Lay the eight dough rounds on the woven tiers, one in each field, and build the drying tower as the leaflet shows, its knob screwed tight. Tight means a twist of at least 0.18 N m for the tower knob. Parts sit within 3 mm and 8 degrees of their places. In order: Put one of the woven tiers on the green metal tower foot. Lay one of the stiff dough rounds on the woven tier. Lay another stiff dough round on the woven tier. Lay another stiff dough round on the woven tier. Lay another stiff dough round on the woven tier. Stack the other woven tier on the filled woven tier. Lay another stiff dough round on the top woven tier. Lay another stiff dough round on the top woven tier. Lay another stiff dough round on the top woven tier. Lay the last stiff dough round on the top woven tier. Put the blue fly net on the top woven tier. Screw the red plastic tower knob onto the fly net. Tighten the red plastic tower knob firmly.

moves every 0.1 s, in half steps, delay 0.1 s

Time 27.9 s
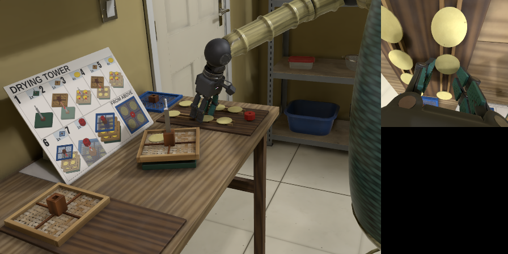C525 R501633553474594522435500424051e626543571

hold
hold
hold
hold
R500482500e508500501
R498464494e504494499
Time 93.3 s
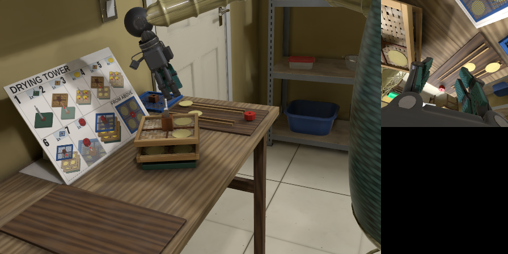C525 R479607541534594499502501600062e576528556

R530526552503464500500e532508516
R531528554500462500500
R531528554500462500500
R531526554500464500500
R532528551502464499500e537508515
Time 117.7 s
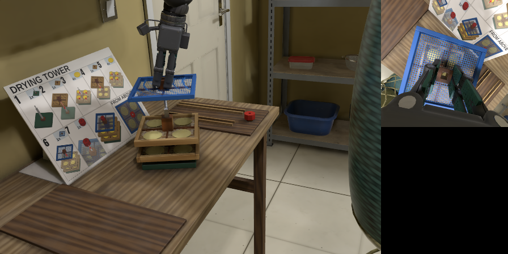C525 R476584496475597502504499600029e593511559

R502512499
hold
hold
R499500498
hold
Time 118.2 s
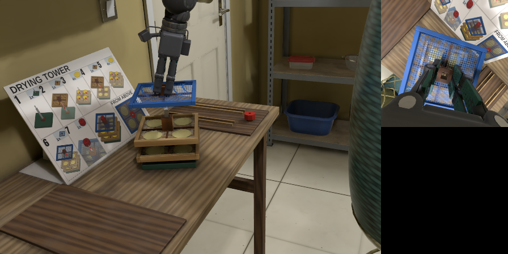C525 R477587496474597501503500600029e592512559

hold
hold
R500510500
R500520500
R500524500e494516502
R500524500e495518504
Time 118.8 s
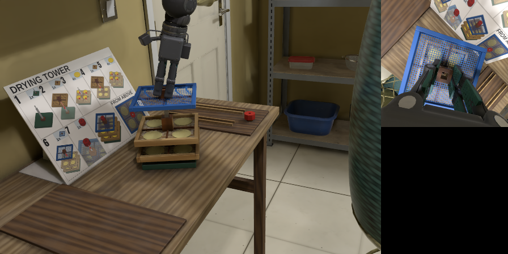C525 R476590496474597501503500600029e592513559

R502524499e497514502
R502524499e496510501
R500522500e496512501
R499522498e497512502
R502524499e496512501
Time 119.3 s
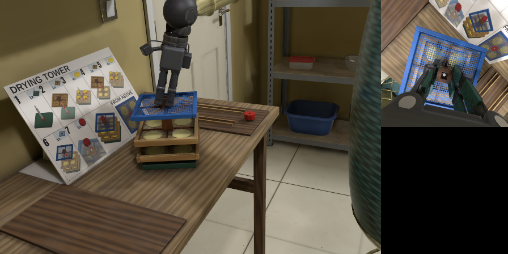C525 R477596496474597501503500600029e591517560

R502524499e496510501
R500522500e496510501
R500518500502500499521e497510502
R502510499e498504501
R502504499
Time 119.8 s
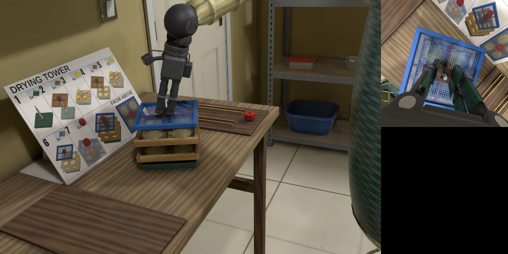C525 R477602496474597501503499600040e589520560

hold
hold
hold
R499482498
R503464500499498498500
R526450501500490497500e529480505
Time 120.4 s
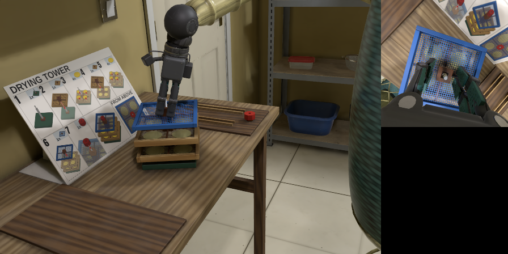C525 R477601496474597501503499600051e589519560

R552454508501484494508e550484512
R570480529501480492500e569498520
R577510552503476490500e579514525
R576532563503476490500e582524525
R575538566503476490500e580526522
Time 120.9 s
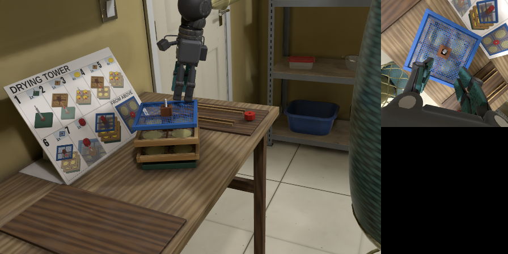C525 R490594502479598499488498599059e604517564

R574538567503476490500e581530521
R574536567503476490500e578530516
R574538567503476490500e577526512
R571538566503478490500e574524508
R571536566503478490500e572524505
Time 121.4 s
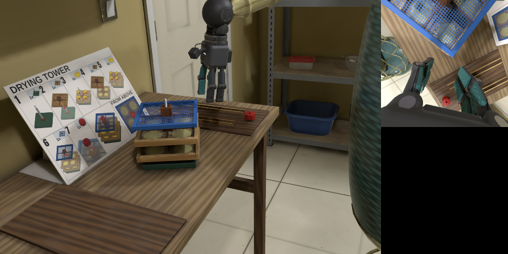C525 R510604520487599497466498594059e626525569

R571536566504476489500e568524503
R571538566506476491500e568520501
R570538565504478492500e567524499
R567540562503478490500e562524498
R561542557503480490500e550520497
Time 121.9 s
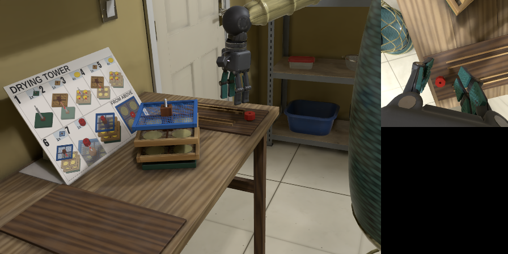C525 R529615538495600498446499584059e646532570

R543542540502484493500e533516497
R524536522502488496500e514514499
R510524507
R503512500502498499500
R499502498502500499500
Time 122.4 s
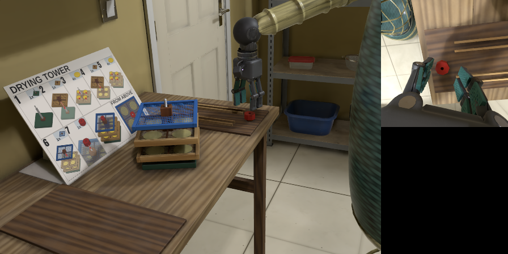C525 R539625547500600499435501576059e654536569

R499500498
hold
hold
R502520496
R505542494501500502500
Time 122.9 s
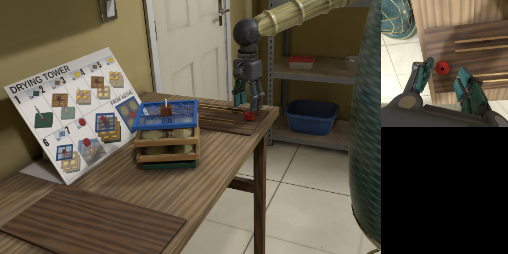C525 R539625547500600499435501576059e653536569

R505548494
R502538496
R500522497e496512501
Re500510500
hold
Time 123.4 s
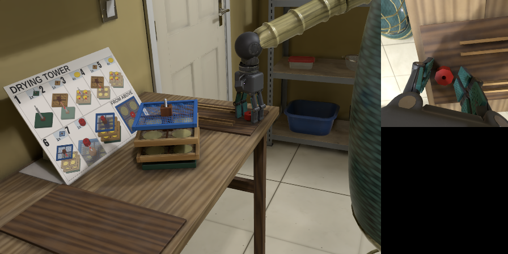C525 R540635546500600500435500576059e652539570

R500498500500500500460
R499500498500500500460
R499500498500500500460
R500498500500500500460
R502498499500500500490
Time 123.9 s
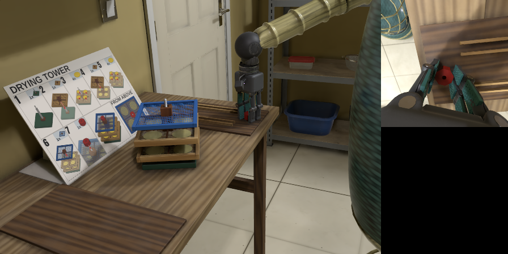C525 R540635546500600500435500576034e652539570

R499500498500500500490
R499500498502500499490
hold
hold
hold
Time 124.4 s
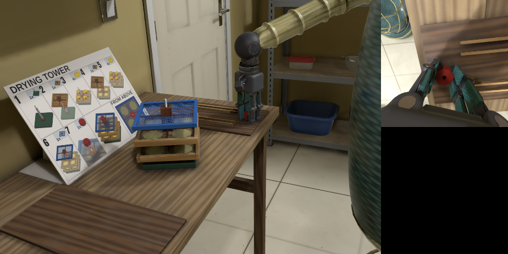C525 R540635546500600500435500576034e651539570

hold
R499482498
R498460497500498500500
R488432491500488500500
R474416479500476500500e490474500
R454414462500470500500
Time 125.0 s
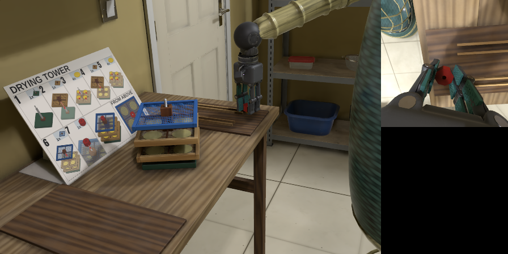C525 R538625545499600500431499572034e652536569

R437426450499468498500
R423436443499468498500
R421444440500468500500e410468498
R420448435500468500500e408474495
R420450438500468500500e408474492
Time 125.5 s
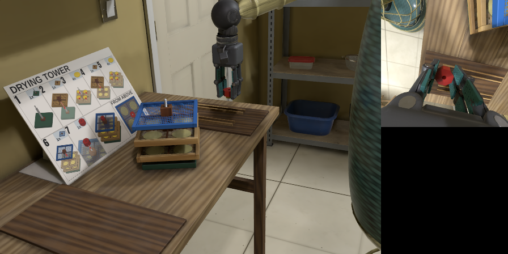C525 R521607531500600500413500548034e635526569

R418450439500468500500
R419450436498468501500
R420448435498468501500e411472480
R420448435498468501500e412478477
R419452436500468500500e411476473
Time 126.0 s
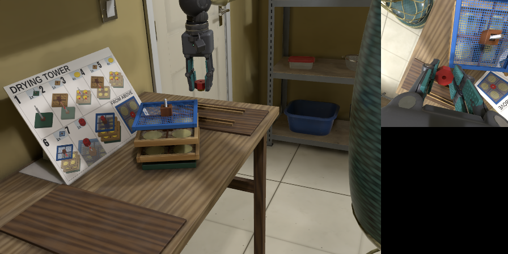C525 R499593514500600500402500520034e609518565

R419452436501468502500e410476468
R420462435501468502500e413482466
R424476440500470500500e416492466
R444506457500476500500
R469528476498484501500
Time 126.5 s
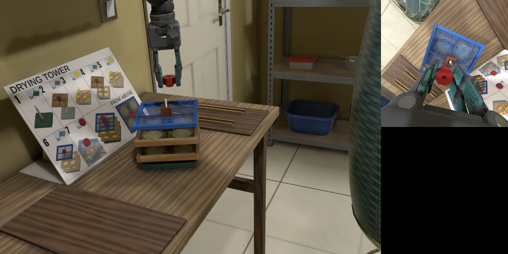C525 R478584498501600500400501491034e585513556

R491526492500490503500
R499512498
hold
hold
R500502500
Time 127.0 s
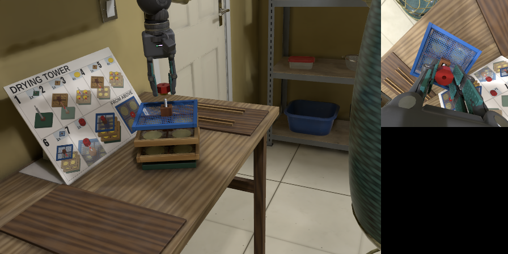C525 R476588496500600500401500485034e580515555

hold
hold
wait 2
R502502499
R503506498
R503510498
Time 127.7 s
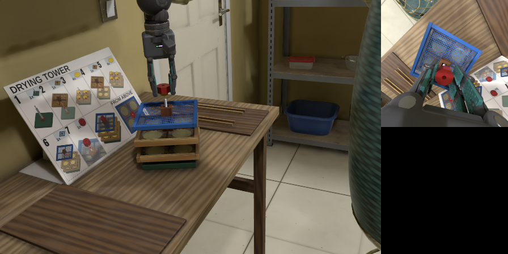C525 R476589496500600500401500485034e580515555

R502510496
R502510496
R502510499
R502510499e500512503
R500510500
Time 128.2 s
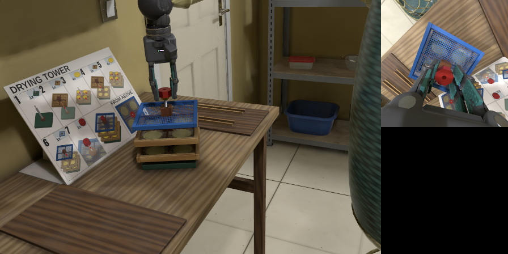C525 R477592495500600500401500485034e580516555

R500512500
R500510500
R502510499
R500510500
R500512500
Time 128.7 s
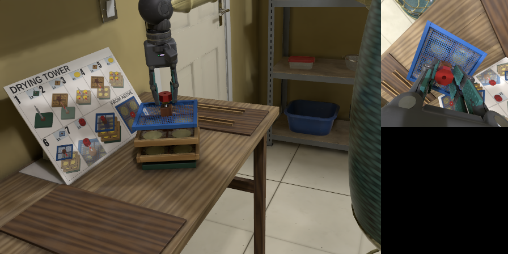C525 R476594495499600500401499485034e580518555

R502510499
R500500500
hold
hold
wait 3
R502498499500508500500
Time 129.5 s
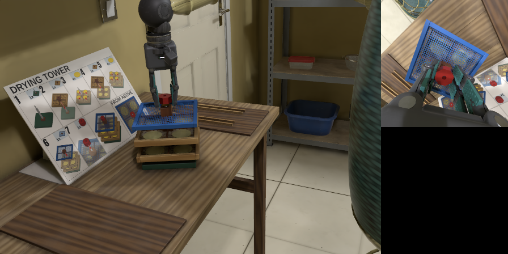C525 R476596495500600500401500485034e579518555

R502500499500544500500
R500500497500582500500e498484494
R500500497500602500500
R502500499498606501500e501480494
R502498499498606501500
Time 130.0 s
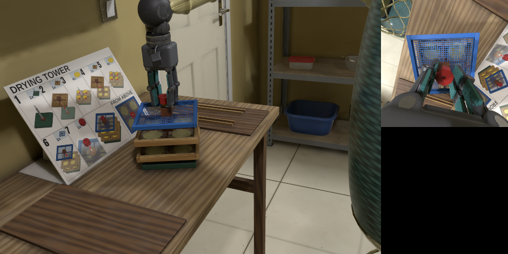C525 R476596495500600500410500544034e579515554

R502498499498606501500e500478493
R502498499498606501500e502478493
R503498498498606501500e501476492
R503498498500606500500e500472490
R502498496500606500500e499472488
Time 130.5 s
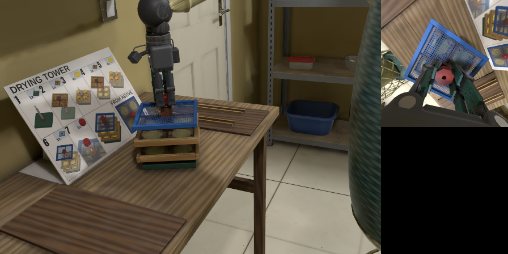C525 R476596496500600500486500599034e578509552

R502498496500606500500
R502498496500606500500e499468486
R504498495498606501500
R504498495498606501500e499468486
R504498495500606500500e497468482
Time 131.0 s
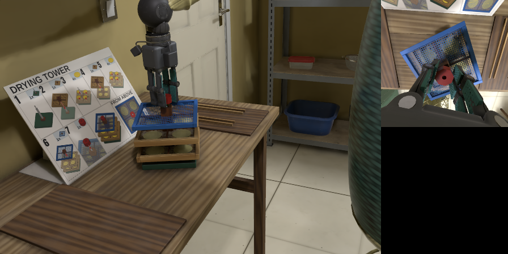C525 R476596496500600500574500567034e578500548

R502498493498606501500
R502498493498606501500e496462478
R502498493500606503500e496464478
R502498493500606503500
R501498494500604503500e495460471
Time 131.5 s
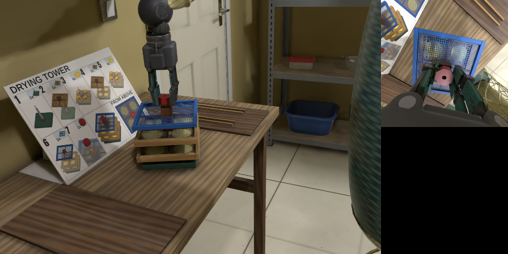C525 R476596496500600500597500476034e577491543

R500498493500588503500
R500498493500572503500e495470476
R500498493500566500500e489454463
R500498490500558500500e475408411
R500498490500548500500e461380364
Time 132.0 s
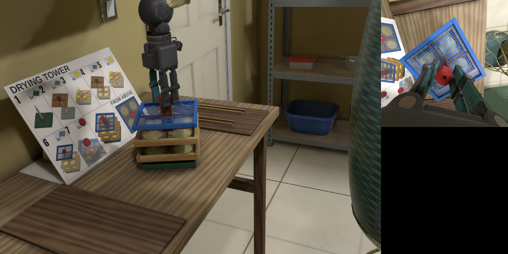C525 R477596496500600499556499417034e574481535

R500498490500544500500e457390352
R500496490500542500500e457416359
R501496492500542500514e459436368
R500496493502538499500e464456387
R500496493502532499500e469470408
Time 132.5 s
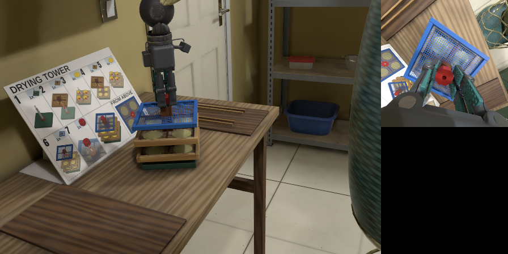C525 R477596496499600499519500402034e564457501

R500496493500522500500
Re491492469
hold
hold
hold
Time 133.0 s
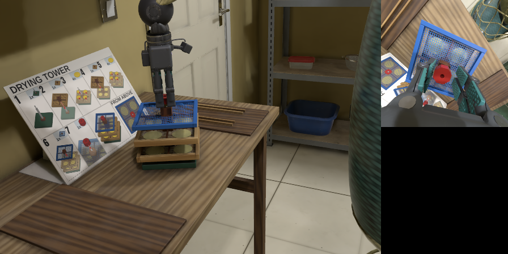C525 R476596495499600500507500400048e560453487

hold
hold
hold
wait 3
R501500502
hold
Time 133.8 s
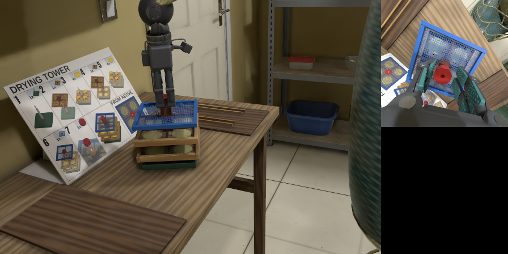C525 R476596495500600500507500400048e560453487

hold
hold
R500500500500454500500
R500500500500408500500e522520571
R500502503500390500500e528530589
